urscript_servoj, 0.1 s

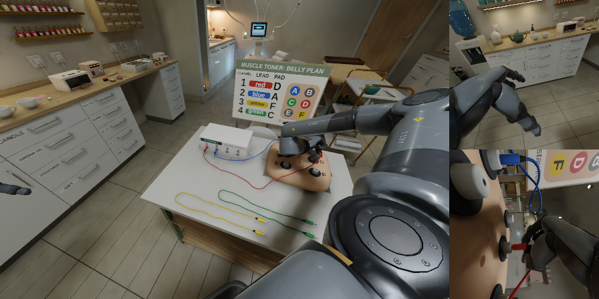R joints 82 96 -116 95 -144 91 -100, 368 -668 113, -54 -60 -59, 51 -79 34, 0, tips 14 43 105, 24 46 107, 6 45 63, -13 42 57. L joints 43 105 -39 111 -112 55 -85, 579 365 266, 40 -27 -88, -64 -77 -6, 71, tips 17 13 122, 29 -105 124, 6 -44 75, -13 -40 67. Torso joints 572. Base. Head -27 42. Camera 123 -37 594, 66 -34 -67, -45 -89 0
servoj([1.4229, 1.6754, -2.0208, 1.6636, -2.5157, 1.5954, -1.7472]) # right
rq_move(255) # right
set_thumb([0.014, 0.043, 0.105]) # right
set_index([0.024, 0.046, 0.107]) # right
set_middle([0.006, 0.045, 0.063]) # right
set_ring([-0.013, 0.042, 0.057]) # right
servoj([0.7576, 1.8374, -0.6721, 1.9458, -1.9467, 0.9662, -1.4829]) # left
rq_move(67) # left
set_thumb([0.017, 0.013, 0.122]) # left
set_index([0.029, -0.105, 0.124]) # left
set_middle([0.006, -0.044, 0.075]) # left
set_ring([-0.013, -0.040, 0.067]) # left
set_torso([0.572])
set_base([0.000, 0.000, 0.0000])
set_head([-0.4718, 0.7330])

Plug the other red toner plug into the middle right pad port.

servoj([1.4160, 1.6594, -2.0224, 1.6667, -2.5122, 1.6041, -1.7369]) # right
set_thumb([0.020, 0.053, 0.100]) # right
set_index([0.023, 0.034, 0.098]) # right
set_middle([0.006, 0.045, 0.064]) # right
servoj([0.7590, 1.8326, -0.6718, 1.9419, -1.9473, 0.9697, -1.4863]) # left
rq_move(66) # left
set_index([0.029, -0.105, 0.123]) # left
set_base([0.000, 0.000, 0.0004])
set_head([-0.4696, 0.7338])
